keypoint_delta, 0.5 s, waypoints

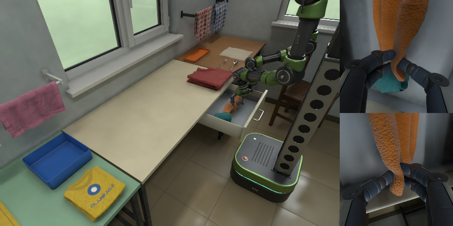R 564 879 1363, -22 96 15, -79 -27 55, 3, tips 0 -10 143, 12 10 145, -12 11 145. L 451 879 1203, -22 96 15, 79 27 -55, 1, tips 0 9 143, 12 -9 145, -12 -9 145. Base. Camera 979, -2 62 78, 100 3 0

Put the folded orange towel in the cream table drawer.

R507528496521502484527509479t500520489i500483491m500481491 L507528495522502484528509480t500480489i500517492m500517492 B500500500
